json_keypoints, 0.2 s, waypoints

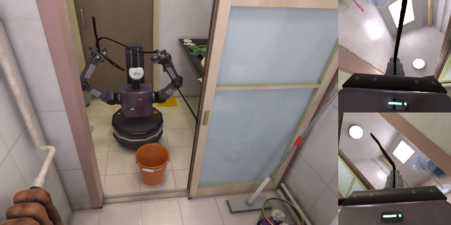R 437 -203 1071, 90 16 40, 40 -65 -64, 4. L 576 142 1112, 89 -18 42, -5 88 48, 4. Camera 1818 22 1556, -82 13 -56, 13 99 4
{"right": {"points": [328.2, -221.8, 1023.2, 431.8, -195.3, 1078.9, 441.3, -210.8, 1063.5]}, "left": {"points": [469.3, 163.5, 1062.0, 575.4, 152.0, 1118.1, 576.6, 131.0, 1106.6]}}

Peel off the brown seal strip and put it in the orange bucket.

{"right": {"points": [327.5, -221.9, 1030.7, 430.1, -196.5, 1088.4, 438.7, -209.6, 1075.3]}, "left": {"points": [468.9, 163.1, 1062.7, 575.0, 149.4, 1118.0, 575.9, 131.9, 1108.4]}}
